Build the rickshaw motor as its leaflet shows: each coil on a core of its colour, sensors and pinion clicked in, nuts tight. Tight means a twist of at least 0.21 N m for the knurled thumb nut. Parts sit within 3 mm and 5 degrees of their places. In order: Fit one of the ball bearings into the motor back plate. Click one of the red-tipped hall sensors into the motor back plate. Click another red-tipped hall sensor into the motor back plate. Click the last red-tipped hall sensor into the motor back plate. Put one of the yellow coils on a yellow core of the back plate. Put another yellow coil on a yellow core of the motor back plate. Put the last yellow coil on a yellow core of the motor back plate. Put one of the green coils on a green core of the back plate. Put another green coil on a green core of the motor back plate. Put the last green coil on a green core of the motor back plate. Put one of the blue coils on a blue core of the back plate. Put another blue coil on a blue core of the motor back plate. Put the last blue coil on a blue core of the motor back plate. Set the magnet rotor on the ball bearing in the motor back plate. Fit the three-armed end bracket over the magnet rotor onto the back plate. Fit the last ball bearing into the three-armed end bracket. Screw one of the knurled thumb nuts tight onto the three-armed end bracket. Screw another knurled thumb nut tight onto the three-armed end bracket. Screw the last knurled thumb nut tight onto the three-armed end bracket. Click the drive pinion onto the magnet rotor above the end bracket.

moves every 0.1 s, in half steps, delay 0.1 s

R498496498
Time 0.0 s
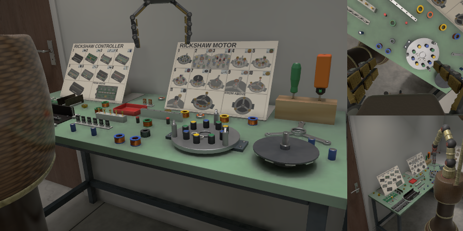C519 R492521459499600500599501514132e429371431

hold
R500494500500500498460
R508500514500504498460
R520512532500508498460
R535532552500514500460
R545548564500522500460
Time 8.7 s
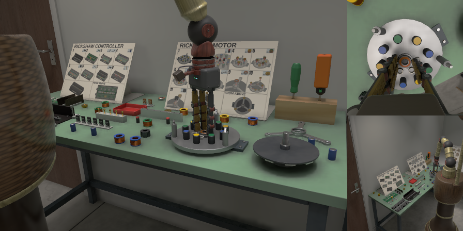C519 R520580447500600499548500412038e468419433

R468440539500478500500
R453448562500470500500
R442468578500466500500
R437488584500464500500
R439502584500464500500
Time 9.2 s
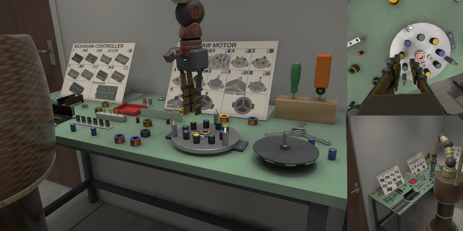C519 R511568460500600500566500425024e460408441

R438518580500464502500
R440528578502464502500
R443536573502466500500
R449538563502470500500
R463530544502478500500
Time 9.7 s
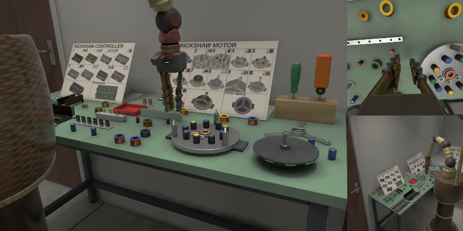C519 R494575484500600499588499453024e452413459

R477520524502488500500
R490508508
hold
hold
hold
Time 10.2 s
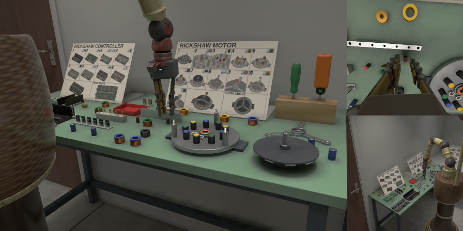C519 R490579489500600500592500460024e451415462

R500508500
R500518500
R500522500
R500518498
R498510498
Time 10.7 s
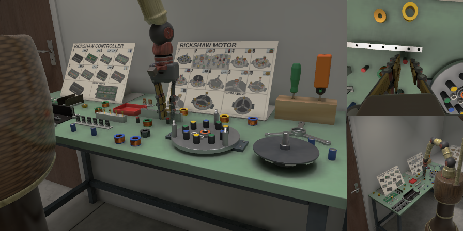C519 R490583490500600500592500460024e453420463

hold
R498496498
R496496497500500500476
R498496498
hold
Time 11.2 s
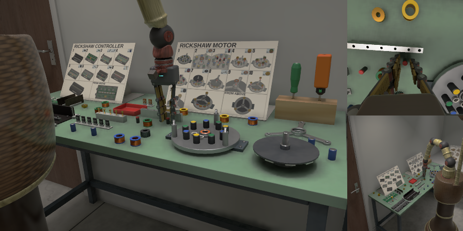C519 R490585490500600500592500460024e453420463

hold
hold
hold
hold
hold
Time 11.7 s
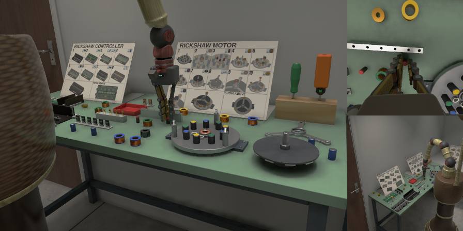C519 R490585490500600500592500460011e453420463

hold
hold
R498482498
R502466492500502500500
R516446472500510500500
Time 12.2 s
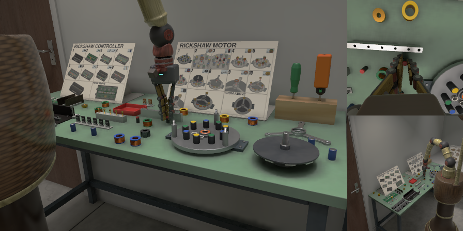C519 R491581489500600500592500460011e452417462

R530438449500518500500
R548442430500528500500
R555454417500534502500
R559466414500536500500
R560476412498538500500
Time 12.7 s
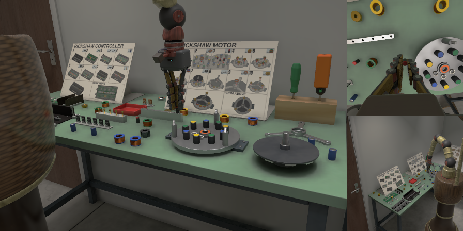C519 R501569473500600501580501440011e455409451

R560488410498538500500
R560500410498538500500
R560512410498538500500
R558522413498536498500
R548524430500522498500
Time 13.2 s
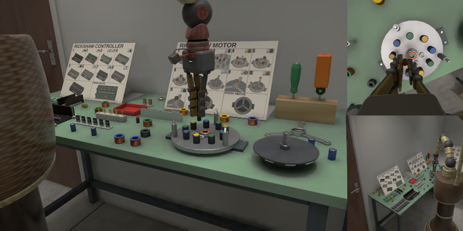C519 R519570447499600500552501414011e465412432

R534522450500508498500
R517518473
R504516491498500498500
R496510497
hold
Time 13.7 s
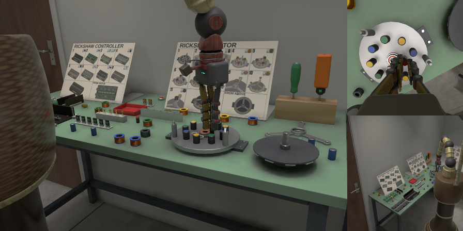C519 R524576440500600500548500412011e469417428

R498496500
hold
hold
R498500498
R498504498
R498506498
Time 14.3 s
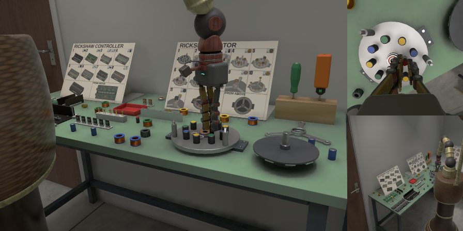C519 R524577440500600500548500412011e469418428

R498508498
R498512500
R496516499
R496522497
R496518497
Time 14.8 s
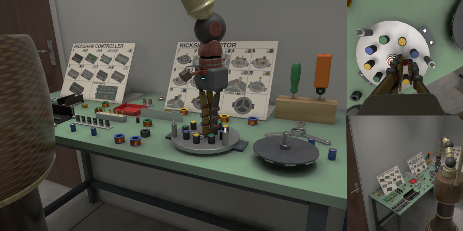C519 R524579440500600500548500412011e470420428

R496518497
hold
hold
R496504497
R498494498
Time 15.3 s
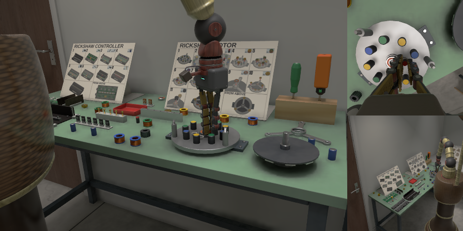C519 R524579440500600500548500412010e470421428

R498490498
hold
hold
R498490498500500500510
R498490498500500500504
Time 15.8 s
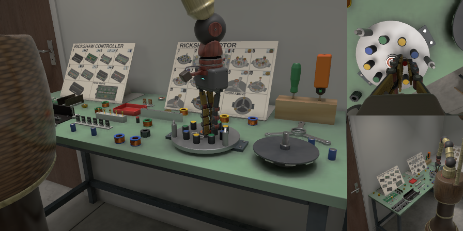C519 R524579440500600500548500413010e470420428

hold
hold
hold
hold
hold
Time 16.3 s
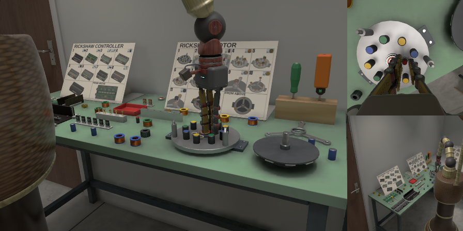C519 R524578440500600500548500412015e470419428

hold
hold
hold
R498484498
R496468501
R484446511
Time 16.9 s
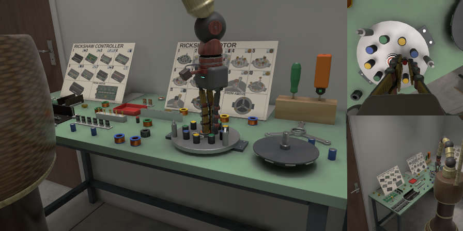C519 R524577440500600500548500412015e468417428

R466436526500500500509
R448444547500504500500
R431462562500506500500
R424478569500510502500
R423488571500514502500
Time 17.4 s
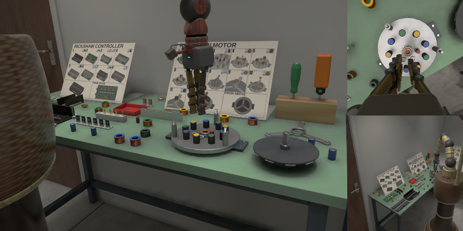C519 R514565450501600500546499411015e460405434

R422498568502516502500
R420506566502516500500
R420514564502516500500
R420520566502516502500
R422524566502516502500
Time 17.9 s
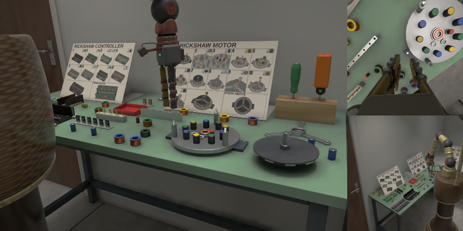C519 R493565469501600499533499406024e451402447

R420528564502516500500
R423528562502516500500
R423528562502516500500
R427530559502512500500
R433528552
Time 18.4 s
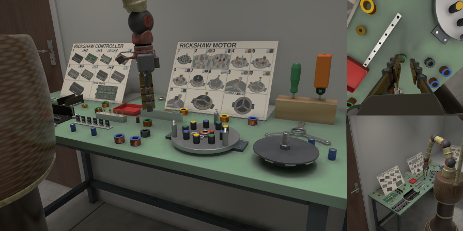C519 R473573487501600499518499402024e442406463

R452520540504502503500
R471512523
R488506508502500500500
hold
hold
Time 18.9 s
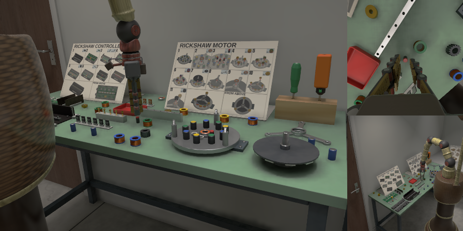C519 R462579497500600499516499401024e437411471

R498496498
R498498498
R498508498
R499518496
R499522496
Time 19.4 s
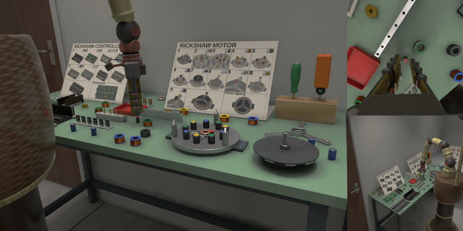C519 R462580497500600500516500401024e437411471

R498520498
R498510498
R498500498
hold
R498496498500500500476
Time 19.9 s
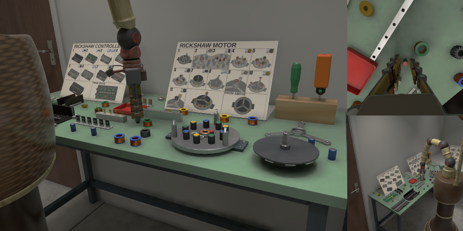C519 R462585496500600500516500401024e438415472

R498496498
hold
hold
hold
hold
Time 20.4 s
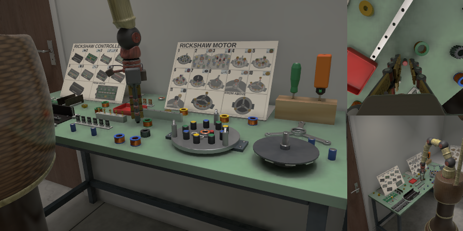C519 R462585496500600500516500401018e438415472

hold
hold
hold
hold
hold
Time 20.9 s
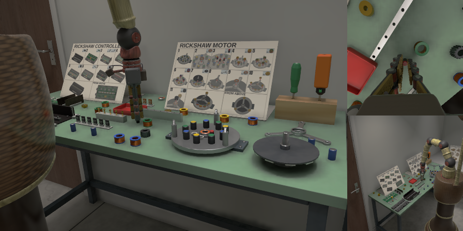C519 R462585496500600500516500401010e438415472

hold
R498484498
R501468494
R516446483500496500500
R533436466500490500500
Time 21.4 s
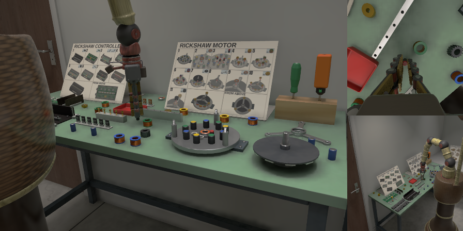C519 R462580496500600500516500401010e438413471

R553444447500488500500
R566460431500488500500
R571472426498486500500
R573476427498486500500
R571482426498486500500
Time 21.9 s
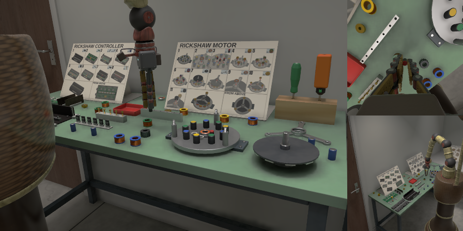C519 R480568478500600501529501404010e446402454

R572484424498486500500
R572488422498486498500
R574490423498486498500
R572496422498486498500
R572502422498486500500
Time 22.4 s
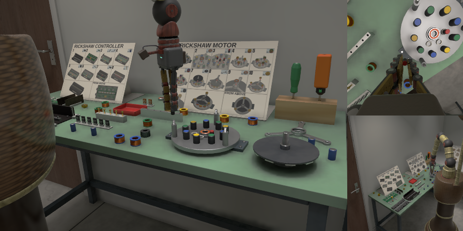C519 R500566457500600501541501409010e455403439

R570516424498488500500
R565524429498490498500
R550530440498492498500
R535526458
R517522477
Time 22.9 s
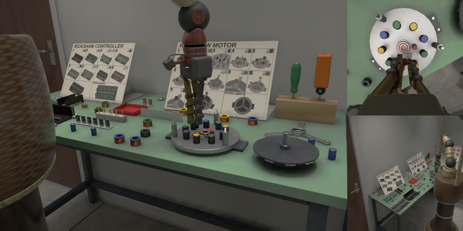C519 R514572441499600500549501413010e464410430

R505518493
hold
R498500500
hold
hold
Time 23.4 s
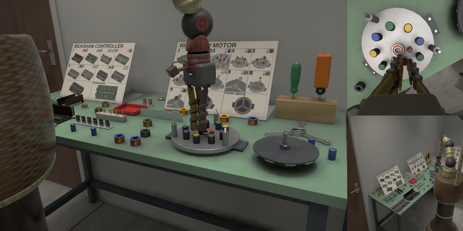C519 R516576440500600500549500413010e466414428

R498500498
R498504498
R498506500
R498508500
R498512498
R498514498
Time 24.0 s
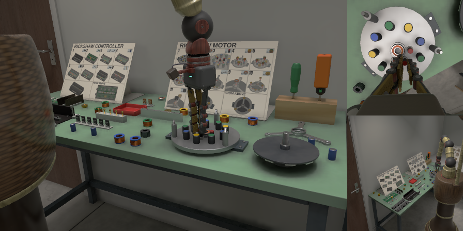C519 R516578440500600500549500413010e467416429

R496514497
R496518497
hold
hold
R496506497
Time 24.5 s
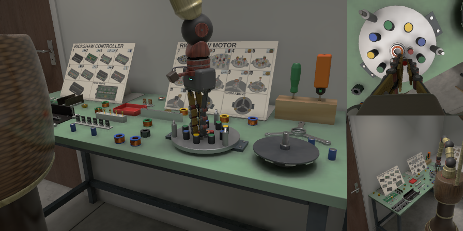C519 R516579440500600500549500413010e467418429

R496494497
R498492498
hold
hold
R498492498500500500510
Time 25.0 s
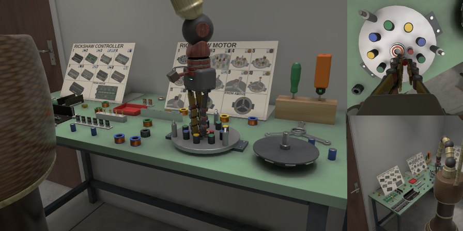C519 R516579440500600500549500413010e467417429

R498492498500500500505
hold
hold
hold
hold
